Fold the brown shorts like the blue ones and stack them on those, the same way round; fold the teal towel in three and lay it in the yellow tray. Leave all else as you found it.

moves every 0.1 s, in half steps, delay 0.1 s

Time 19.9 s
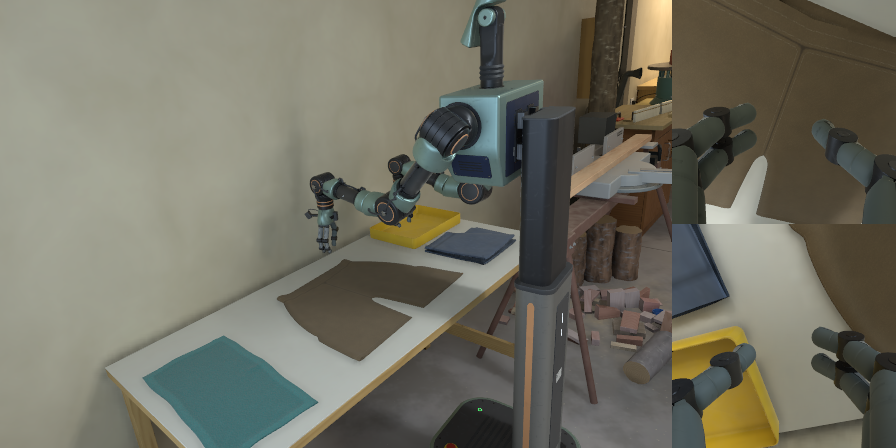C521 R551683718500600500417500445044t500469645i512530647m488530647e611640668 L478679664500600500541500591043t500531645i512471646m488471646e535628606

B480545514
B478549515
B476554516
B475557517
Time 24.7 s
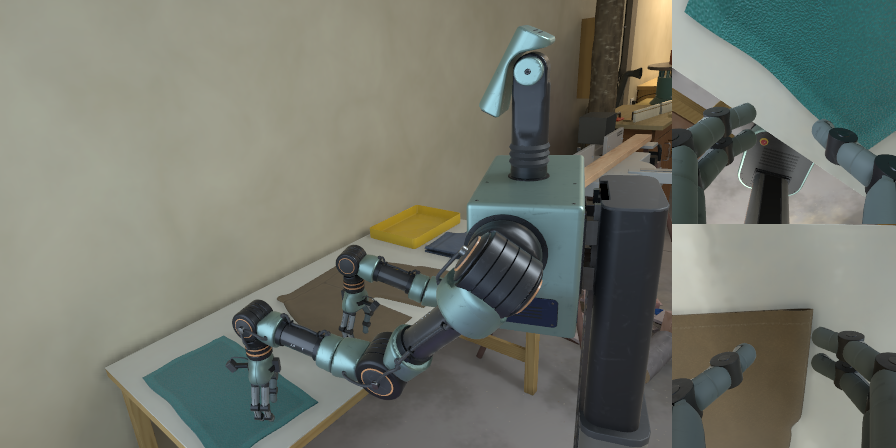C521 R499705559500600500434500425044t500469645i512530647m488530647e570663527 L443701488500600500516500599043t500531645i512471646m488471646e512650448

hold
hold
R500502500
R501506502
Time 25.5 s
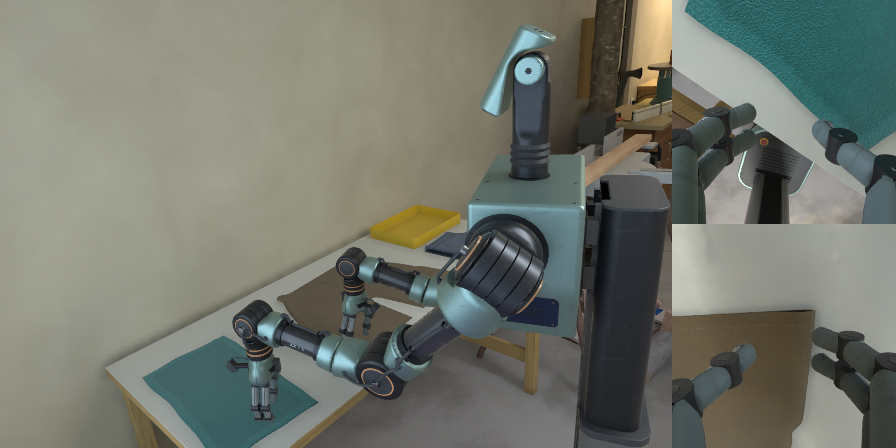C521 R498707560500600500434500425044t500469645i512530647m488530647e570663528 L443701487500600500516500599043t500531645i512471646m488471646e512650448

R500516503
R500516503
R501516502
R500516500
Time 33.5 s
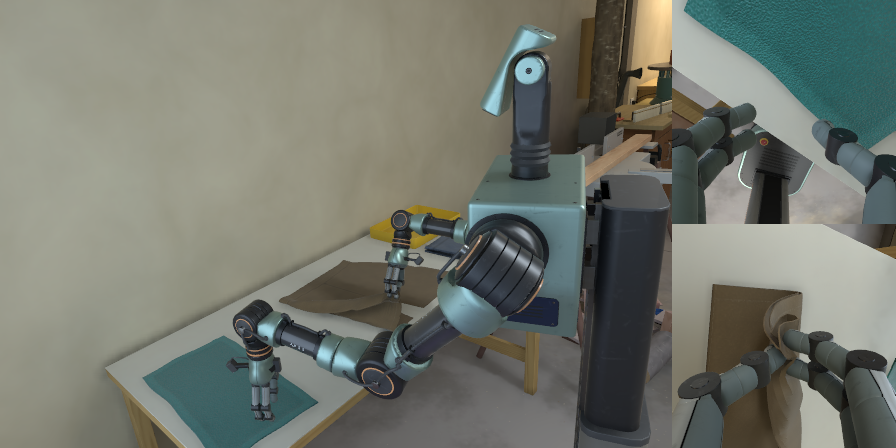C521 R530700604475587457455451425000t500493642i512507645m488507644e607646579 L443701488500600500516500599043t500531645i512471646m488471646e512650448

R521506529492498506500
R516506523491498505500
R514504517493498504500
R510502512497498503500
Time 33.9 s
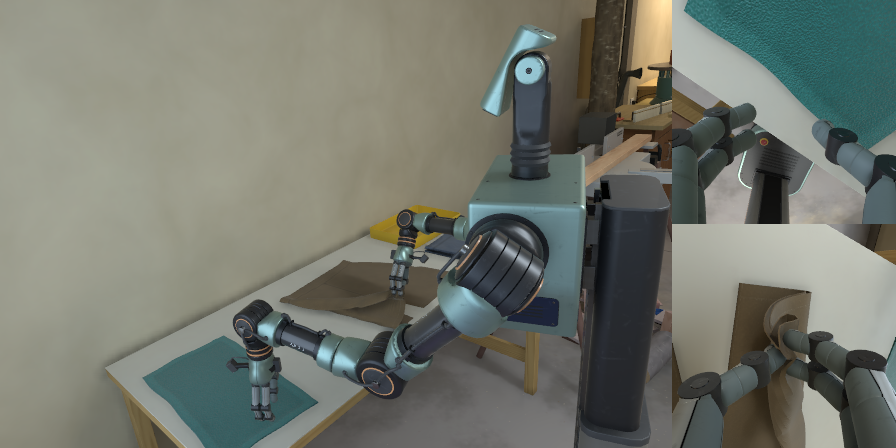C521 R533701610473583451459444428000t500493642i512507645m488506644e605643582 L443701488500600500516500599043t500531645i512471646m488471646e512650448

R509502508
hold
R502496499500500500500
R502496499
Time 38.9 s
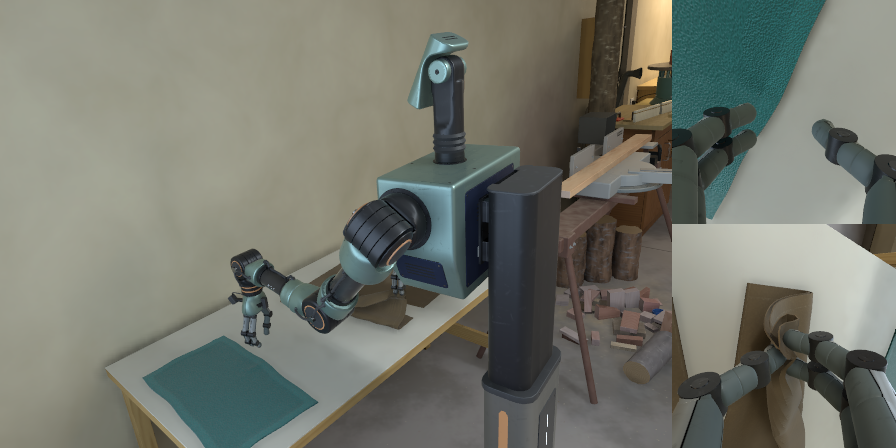C521 R534702612472582450460443428000t500493642i512507645m488506644e614656592 L427701564500600500541500591043t500531645i512471646m488471646e483650506

R495498463500494500500 B516494486
R495496463500494500500 B516494487
R496496464500496500500 B515495487
R496498464500496500500 B515495487
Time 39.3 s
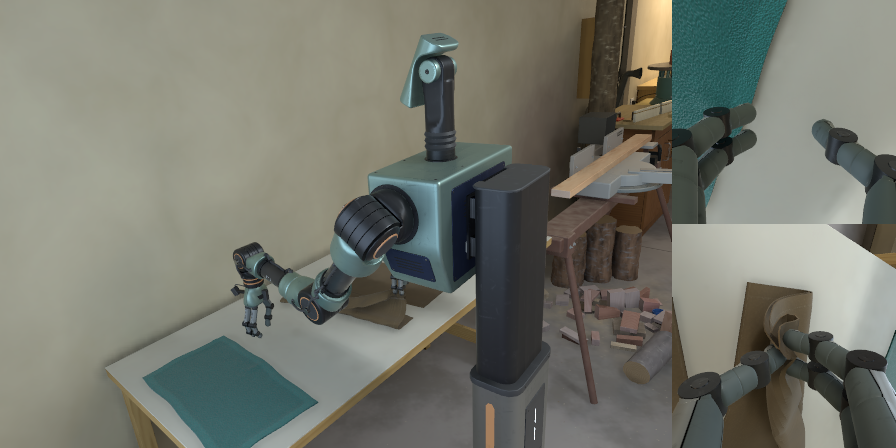C521 R534702612472582450460443428000t500493642i512507645m488506644e613659592 L426701576500600500545500589043t500531645i512471646m488471646e480650516

R498498466500494500500 B514494488
R496498467500494500500 B514494488
R499498470500496500500 B514495488
R497498468500496500500 B514495488
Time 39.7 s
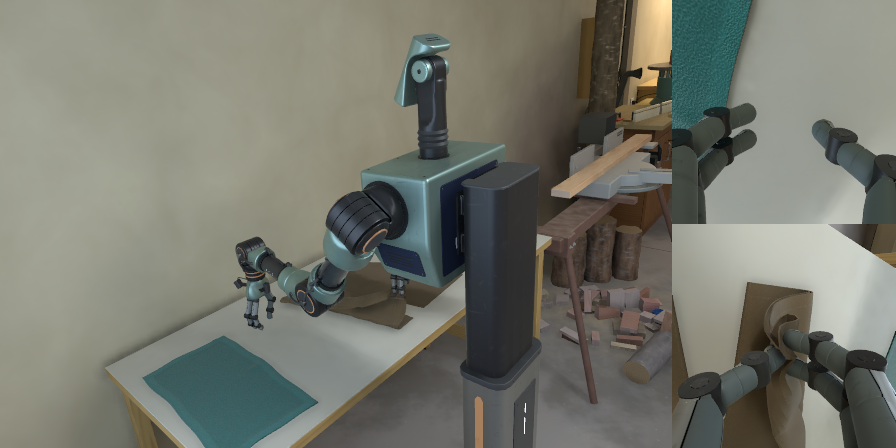C521 R534702612472582450460443428000t500493642i512507645m488506644e612661591 L426701587500600500548500587043t500531645i512471646m488471646e478650525

R497498471500494500500 B512496489
R496498470 B512496489
R497498471500496500500 B512496490
R497496474500496500500 B511496491
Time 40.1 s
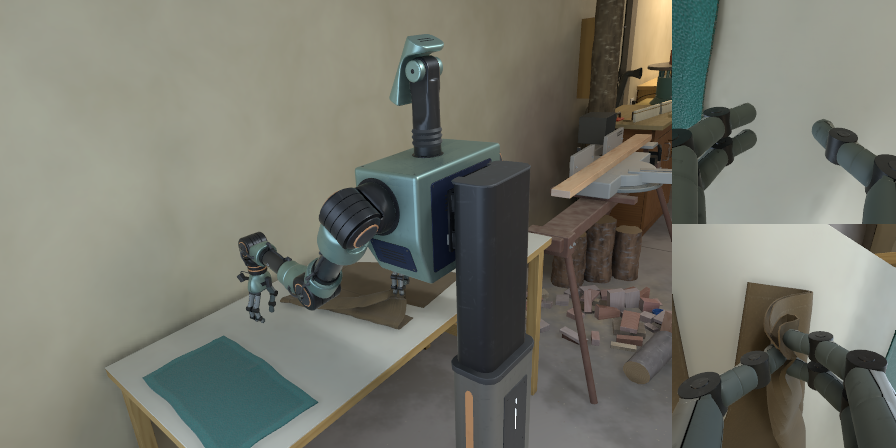C521 R534702612472582450460443429000t500493642i512507645m488506644e611663590 L426701597500600500551500586043t500531645i512471646m488471646e476650533

R498498476500496500500 B510496491
R498498476 B510496492
R499498477500496500500 B509496492
R499498480 B508497493
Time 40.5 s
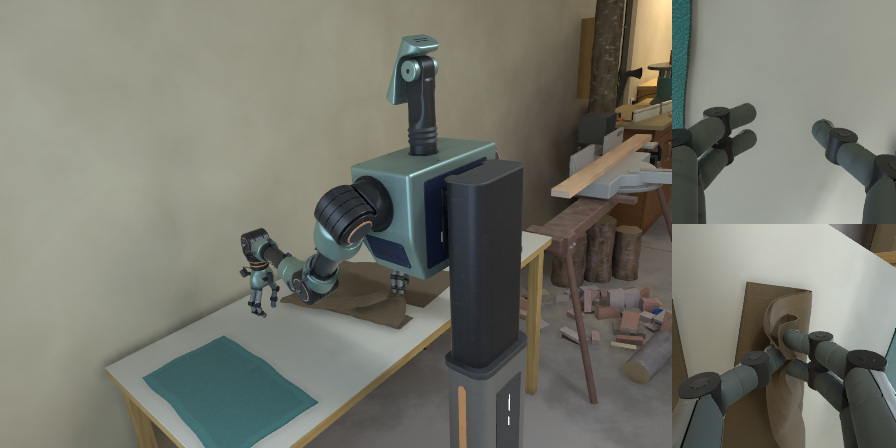C521 R534702612472582450460443429000t500493642i512507645m488506644e609665588 L426701604500600500553500585043t500531645i512471646m488471646e474650540

R498498481 B508498493
R499498483500498500500 B507498494
R497498484 B506498495
R499498486500498500500 B505498495
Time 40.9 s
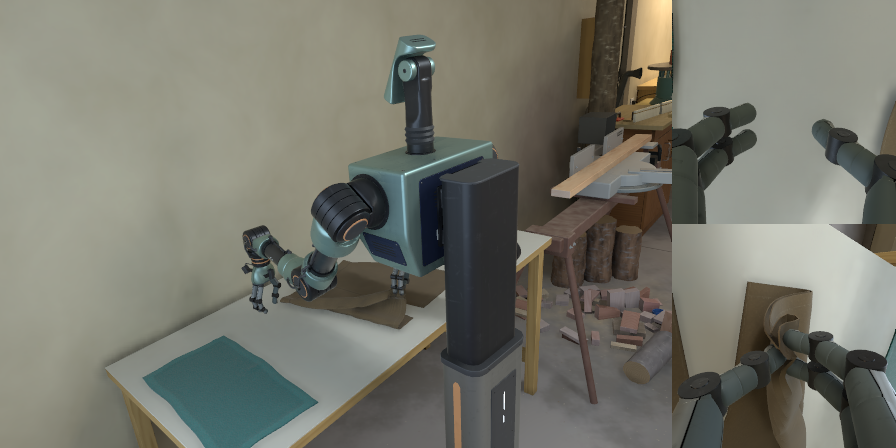C521 R534702612472582450460443429000t500493642i512507645m488506644e608666587 L427701610500600500555500583043t500531645i512471646m488471646e473650545

R500498487500498500500 B505498496
R500498490500498500500 B504498497
R499498493 B503499497
R499498493 B502499498
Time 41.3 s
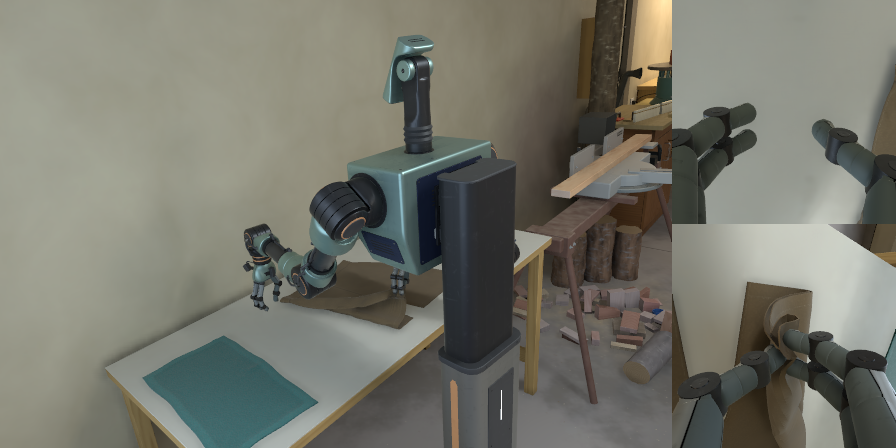C521 R534702612472582450460442429000t500493642i512507645m488506644e607667586 L427701613500600500556500583043t500531645i512471646m488471646e473650548

B502499499
hold
hold
hold
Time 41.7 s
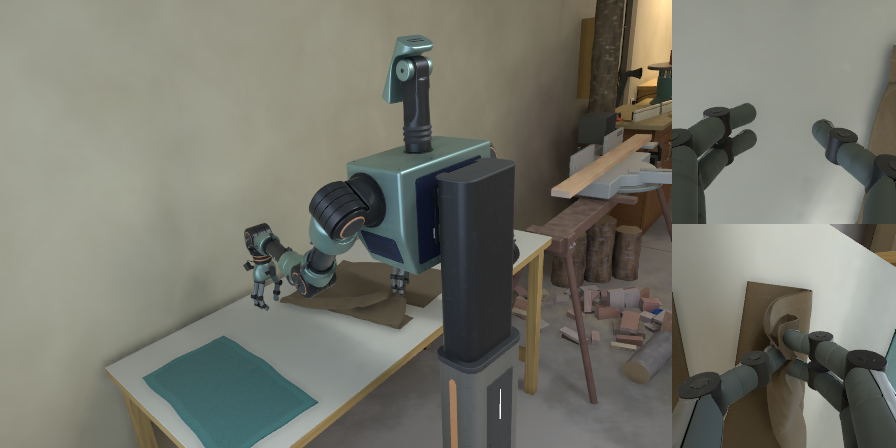C521 R534702612472582450460442429000t500493642i512507645m488506644e606667586 L427701614500600500556500583043t500531645i512471646m488471646e473650549

hold
R503498497497504503500
R504500499494508505500
R506502501492512506500
R507502499491516508500
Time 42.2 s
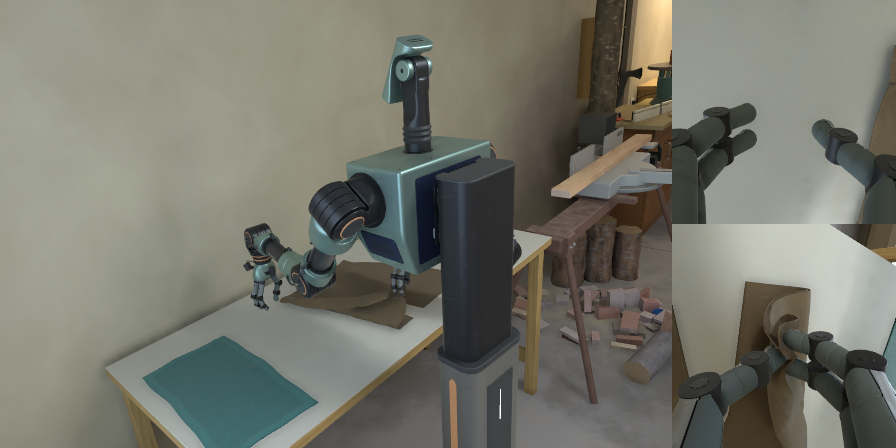C521 R534702612469580449459440431000t500493642i512507645m488506644e609666587 L427701614500600500556500583043t500531645i512471646m488471646e473650549

R507500499489518509500
R507500499488518510500
R506500501489514509500
R504500499491510505500
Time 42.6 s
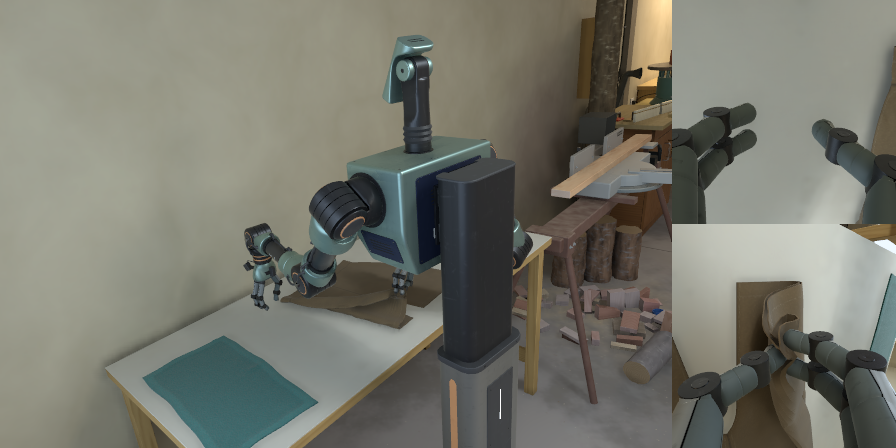C521 R535702613458574447455433442000t500493642i512507645m488507644e619662590 L427701614500600500556500583043t500531645i512471646m488471646e473650549

R502498499497506503500
hold
hold
hold
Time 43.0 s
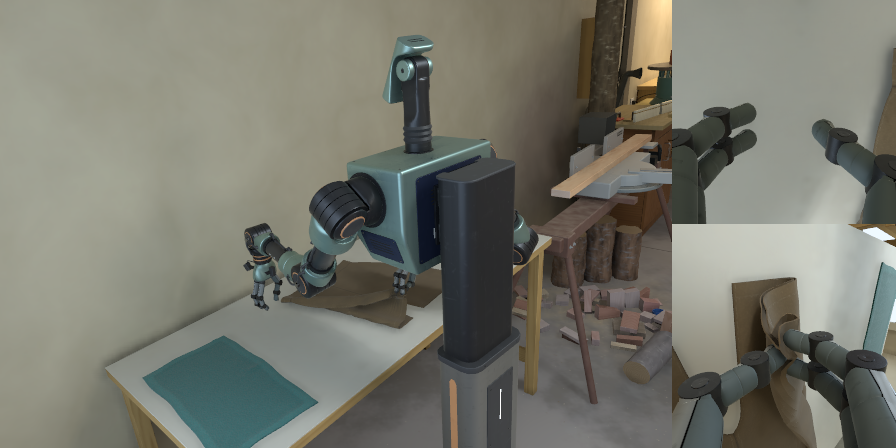C521 R536702613454571447454429446000t500494642i512507645m488507644e622660590 L427701614500600500556500583043t500531645i512471646m488471646e473650549

R502500496
R499500493 B501499499
R498498488500498500500 B503498497
R497498484 B506497495
R495498481500498500500 B508496493
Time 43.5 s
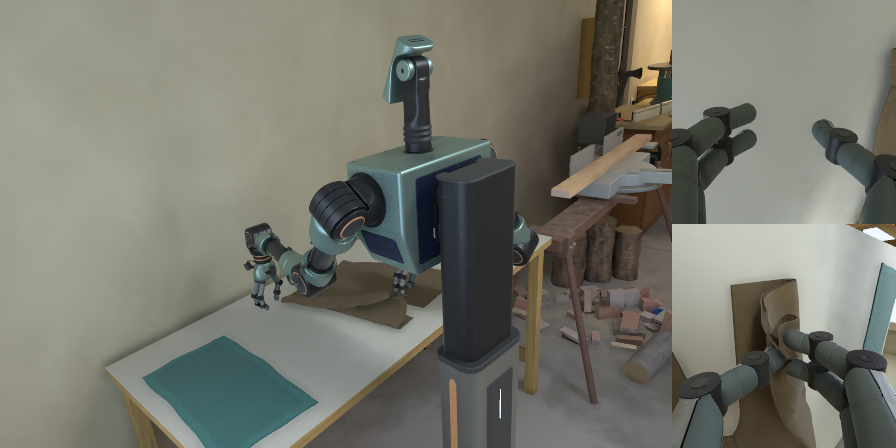C521 R536702612454571447454429446000t500494642i512507645m488507644e622661590 L428701615500600500557500582043t500531645i512471646m488471646e473650550

R494498477500496500500 B510495491
R493498472500494500500 B511494489
R493500470500494500500 B513493488
R492498465500496500500 B513493487
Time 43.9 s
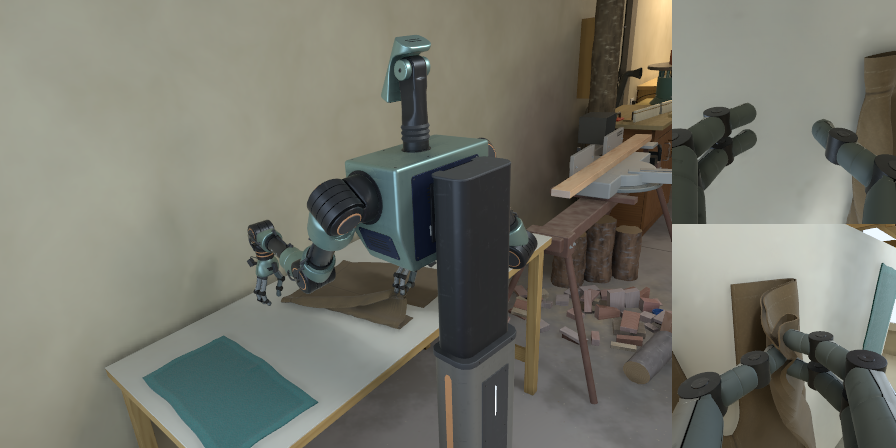C521 R536702613454571447454429446000t500494642i512507645m488507644e620663588 L429701623500600500559500581043t500531645i512471646m488471646e472650556

R492498465500496500500 B514493487
R492498465500494500500 B513493487
R492498465500494500500 B513493488
R493498470500496500500 B512493488
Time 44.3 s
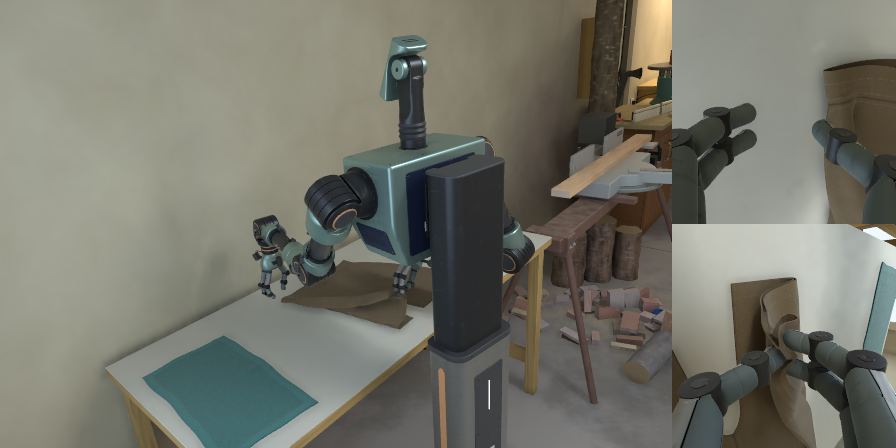C521 R536702613454571447454429446000t500494642i512507645m488507644e616665585 L431701634500600500562500579043t500531645i512471646m488471646e472650566

R493498472500496500500 B511494489
R494498477500496500500 B509495491
R496498480 B507496493
R497498484500498500500 B505497495
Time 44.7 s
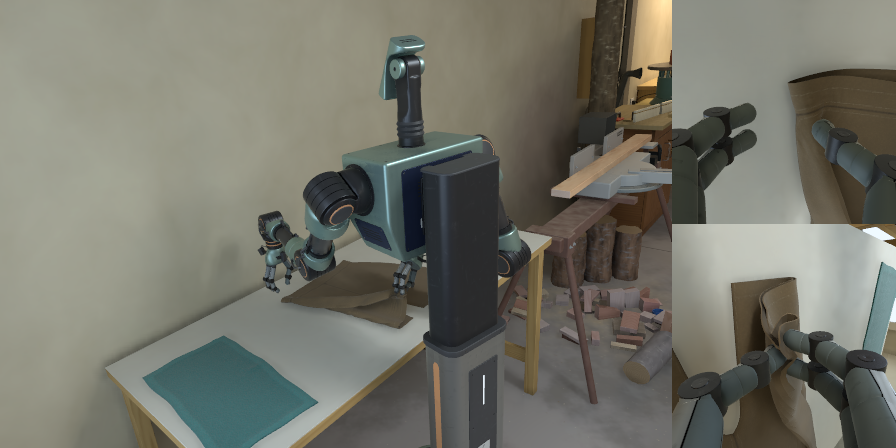C521 R536702613454571447454429447000t500494642i512507645m488507644e613666582 L434701643500600500564500577043t500531645i512471646m488471646e473650574

B503499498
hold
hold
hold
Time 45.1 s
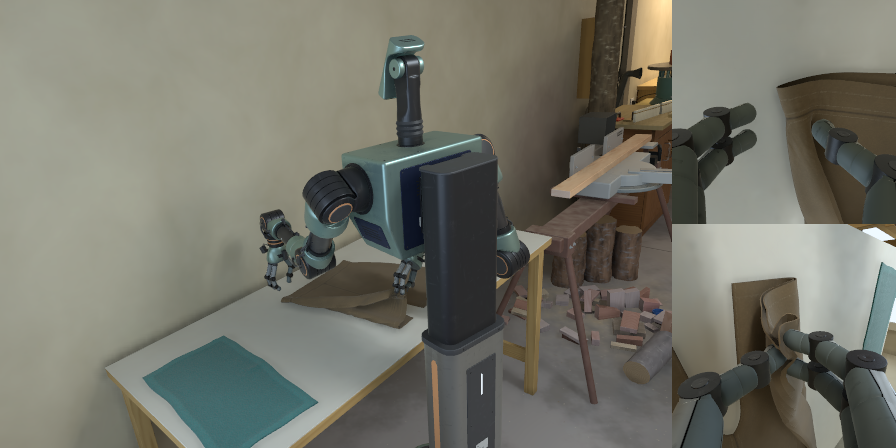C521 R536702613454571447454429447000t500494642i512507645m488507644e612666581 L435701646500600500565500576043t500531645i512471646m488471646e473650576

hold
hold
hold
L503500500
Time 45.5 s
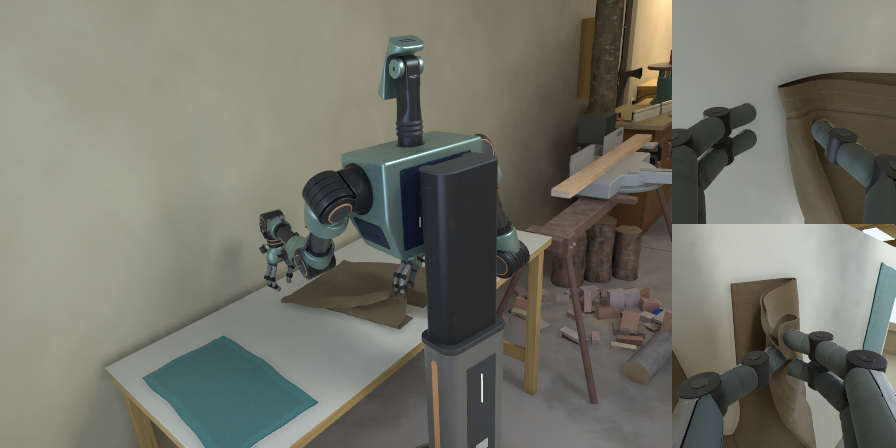C521 R536702613454571447454429447000t500494642i512507645m488507644e611666581 L435701646500600500565500576043t500531645i512471646m488471646e473650576

L504504502500502500500
L509508505
L513512510500504500500
L513516513500504500500
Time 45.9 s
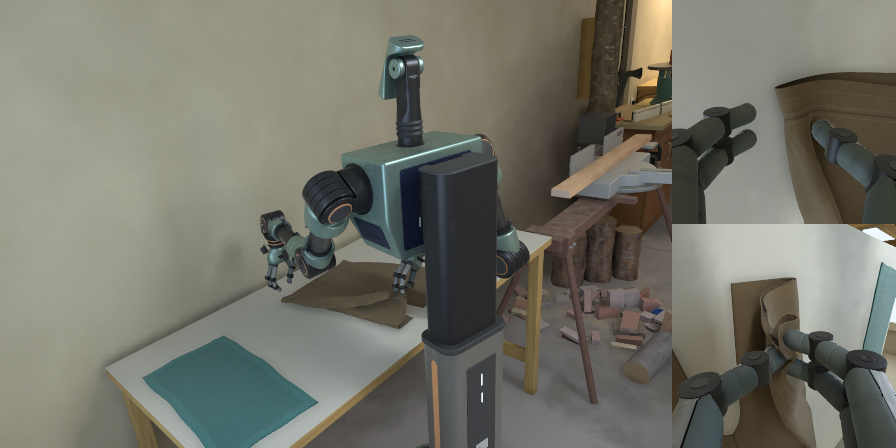C521 R536702613454571447454429447000t500494642i512507645m488507644e611666581 L435703646500600500566500575043t500531645i512471646m488471646e473649576

L513518513500504500500
L513522510500504500500
L512522508500506500500
L509522508
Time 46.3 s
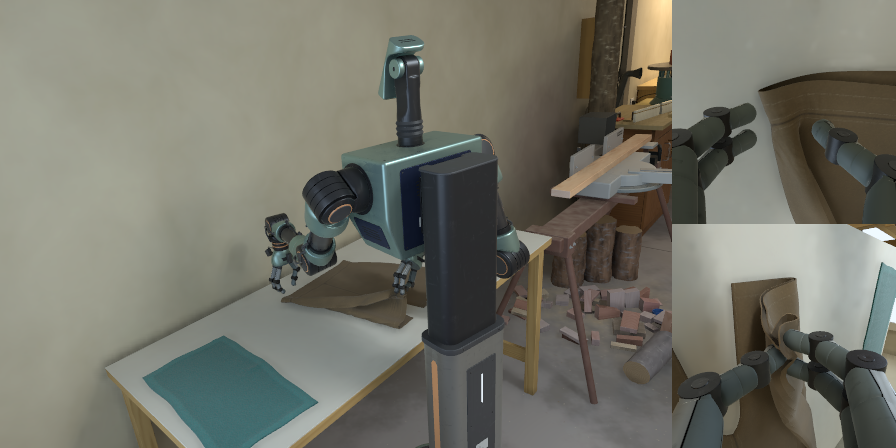C521 R536702613454571447454429447000t500494642i512507645m488507644e611666581 L438707649500600500568500573043t500531645i512471646m488471646e474648578

L508520506501504502500
L505522503501504502500
L504522502500506500500
L503522500
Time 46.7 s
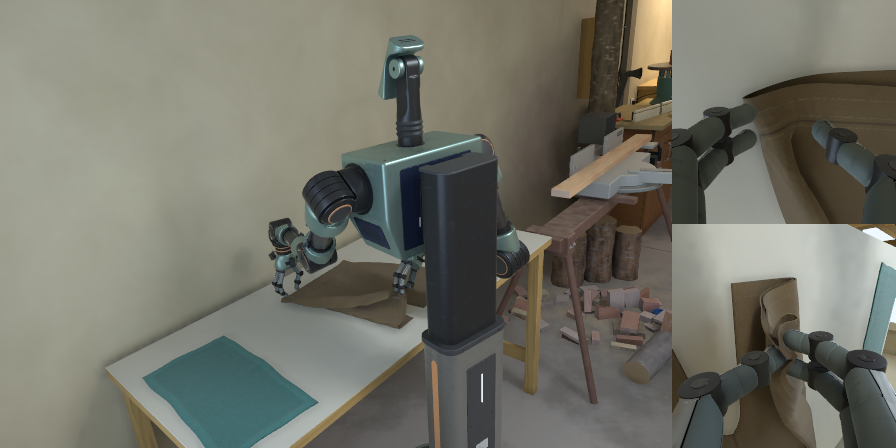C521 R536702613454571447454429447000t500494642i512507645m488507644e612666581 L440712651500600500570500571043t500531645i512471646m488471646e474647579

L502524499
L500524497
L500518497
L500512497
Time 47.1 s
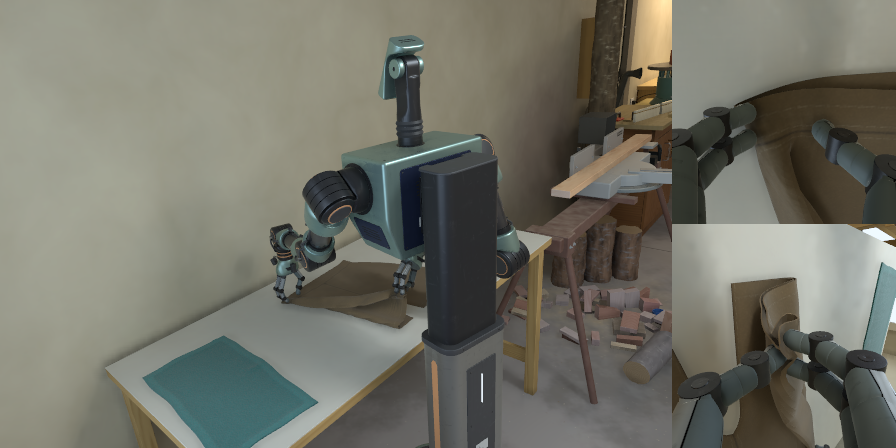C521 R536702613454571447454429447000t500494642i512507645m488507644e612666581 L440717651500600499572500570043t500531645i512471646m488471646e473646580

L500508497
hold
hold
Li500500501
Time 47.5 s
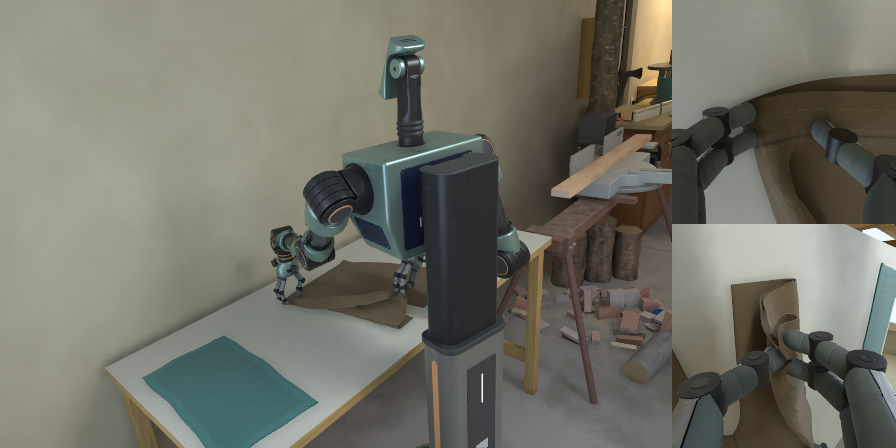C521 R536702613454571447454429447000t500494642i512507645m488507644e611666581 L440719652500600500572500570043t500531645i512470646m488470646e473645581

hold
Lm500499501
Lt500497501i500504501m500503501
L502506499t500496500i500505500m500505500
L503506500t500495500i500505500m500505500
L504508502t500495500i500506500m500506500
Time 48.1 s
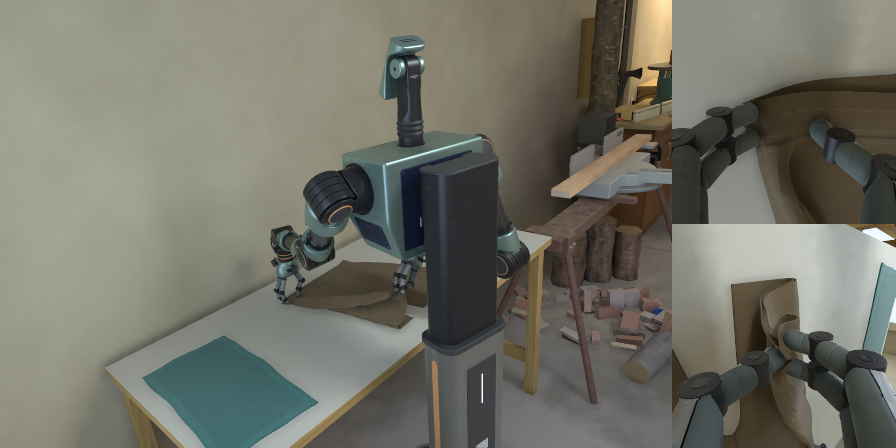C521 R536702613454571447454429447000t500494642i512507645m488507644e611666581 L440719652500600500572500570038t500529645i512473647m488473647e473645581

L506506501t500495500m500505500
L506506501t500495500i500505500m500505500
L506506501t500495500i500505500m500505500
L506506501t500495500i500505500m500505500
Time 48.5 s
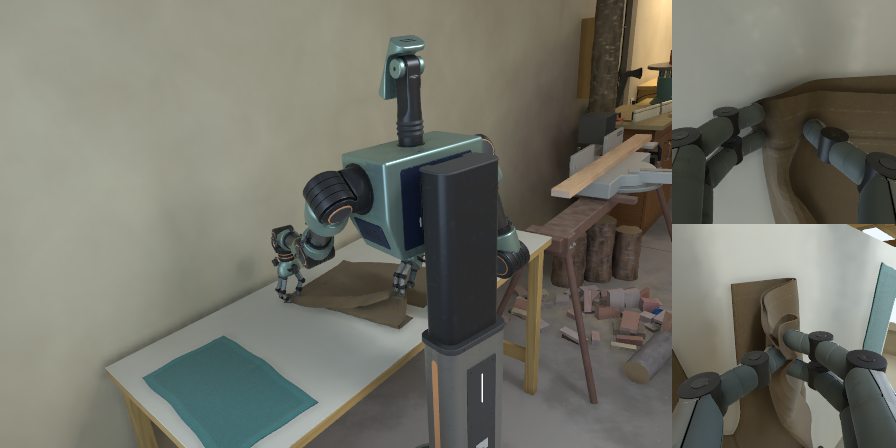C521 R536702613454571447454429447000t500494642i512507645m488507644e611666581 L441719653499600500572500570028t500523645i512477646m488479647e473644582

L504506499t500495500i500505500m500505500
L504506499t500495500i500504500m500505500
L506506501t500495500i500504500m500505500
L506506501t500495500i500504500m500505500
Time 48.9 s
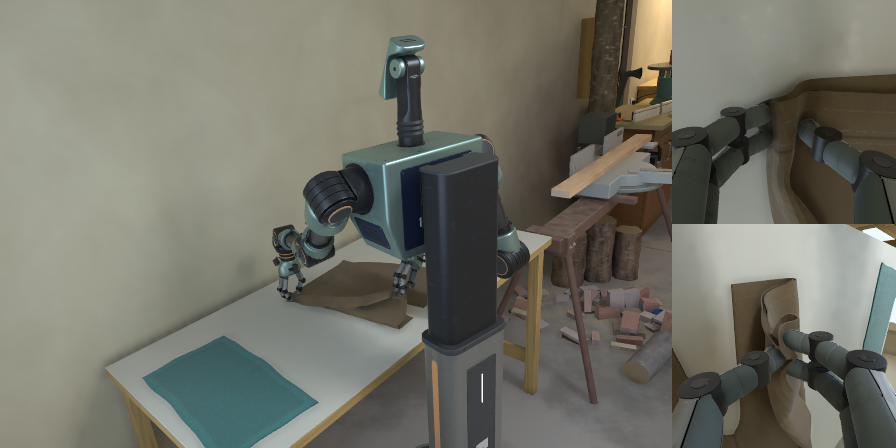C521 R536702613454571447454429447000t500494642i512507645m488507644e611666581 L442719654500600500572500570018t500519645i512483646m488484647e473644582

L504506499t500495500i500504500m500505500
L504506499t500495500i500504501m500505500
L504506499t500495500i500504501m500505500
L504506499t500495500i500504500m500505500
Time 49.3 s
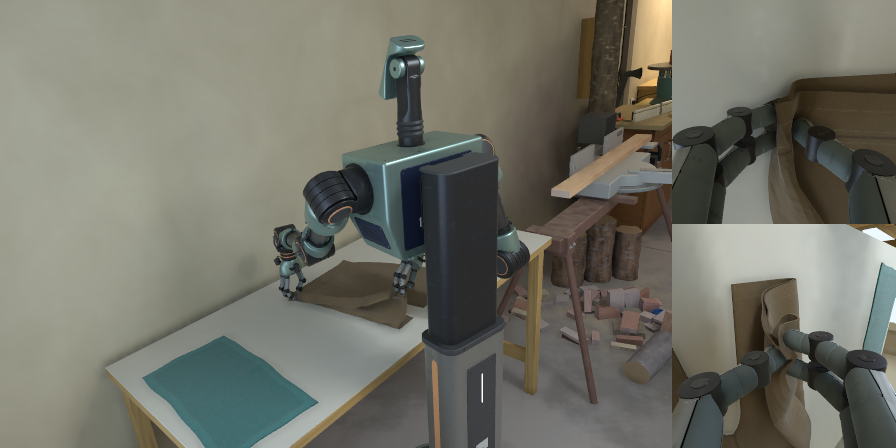C521 R536702613454571447454429447000t500494642i512507645m488507644e611666581 L443719655500600500572500570008t500514646i512487646m488489647e473643583

L504506499t500495500i500505500m500505500
Lt500499500i500505500m500506500
Li500505500m500502499
Li500506500
L503508497i500506499
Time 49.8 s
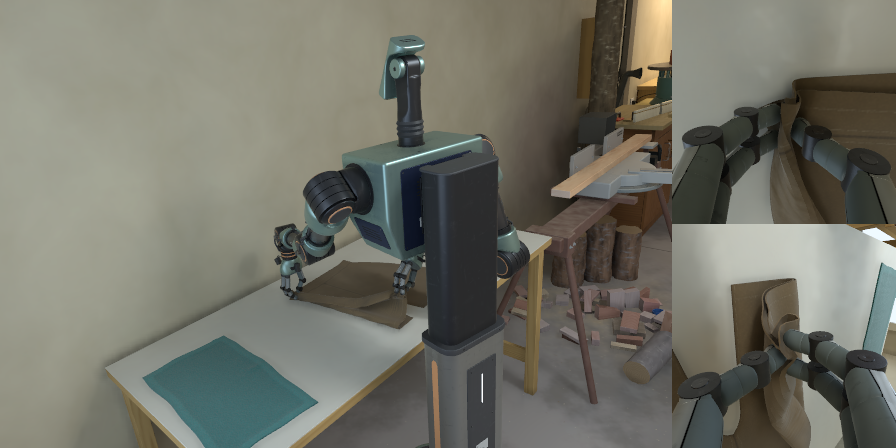C521 R536702613454571447454429447000t500494642i512507645m488507644e611666581 L443718655500600500572500570004t500513646i512491647m488491648e473642584

Lt500493497i500505498m500506498
Lt500481490i500514493m500516493
Lt500470482i500522487m500524487
Lt500467479i500525485m500526485
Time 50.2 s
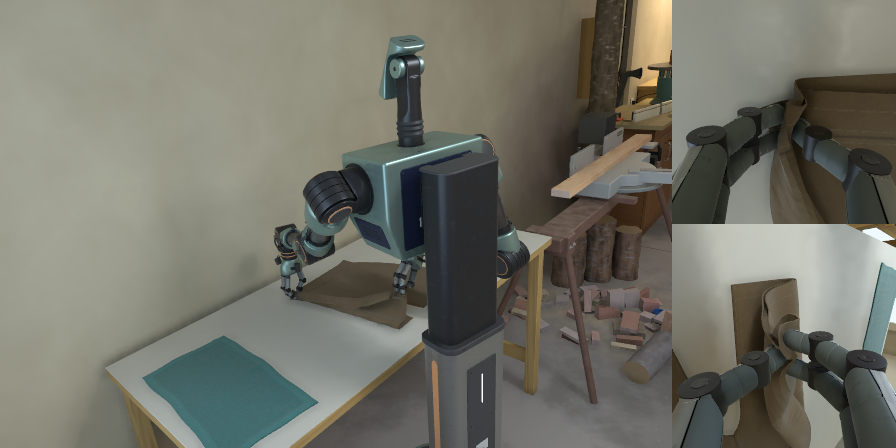C521 R536702613454571447454429447000t500494642i512507645m488507644e611666581 L443719655500600500572500570002t500512646i512493647m488492647e473642584

Li500525486
Lt500468480
R502498499 L502502496
R503496500 L502498496502500499500
R506494501 L502490496502498499500
R508492501 L500482497502498499500
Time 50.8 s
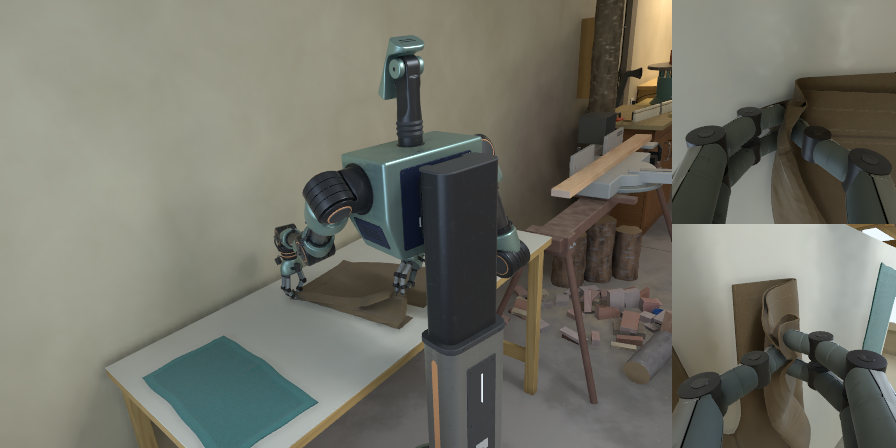C521 R536702613454571447454429447000t500494642i512507645m488507644e612666581 L443718655500600501572499570001t500511645i512493646m488492646e473643583

R510492500 L502474499503496497500
R511492501 L503474500503496497500
R511492501 L503474500503496497500
R510492502 L503474503502496496500
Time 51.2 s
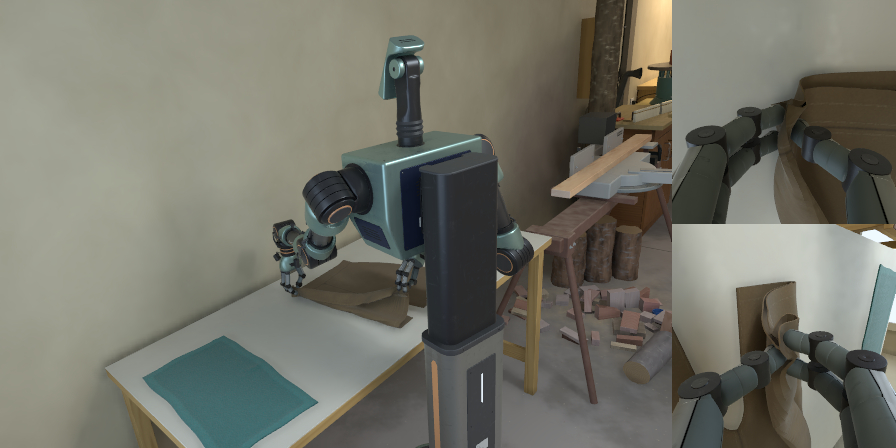C521 R538700614454571447454429446000t500494642i512507645m488507644e615665583 L443714656502600502570497572001t500511645i512493646m488492646e474645582

R510494502498500501500 L503474503503496495500
R511492504 L501474504505496496500
R513492503 L504476505503496497500m500525486
R510492502 L505476509503496497500
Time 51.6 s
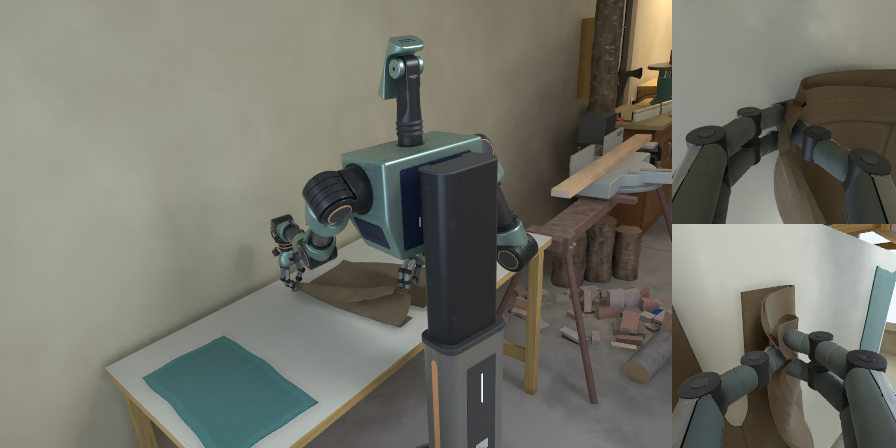C521 R540699615453570446454429447000t500494642i512507645m488507644e620664586 L444709657504600505567494574001t500511645i512493646m488493646e474645582

R510494502498500501500 L505476509505498496500
R510494502 L504478507505498496500
L501484504
R504496499 L501488504502498499500
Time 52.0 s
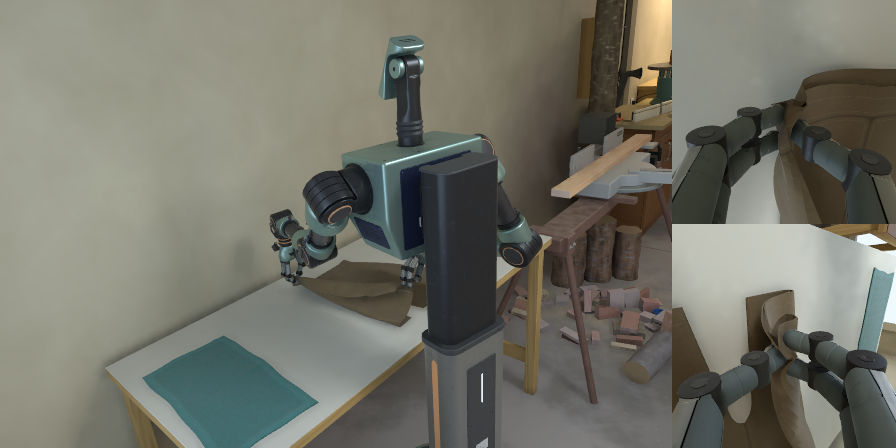C521 R542698616453569446454428448000t500494642i512507645m488507644e624662589 L445704659507600507566490575001t500511645i512493646m488493646e475644582

hold
hold
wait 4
R500500500
hold
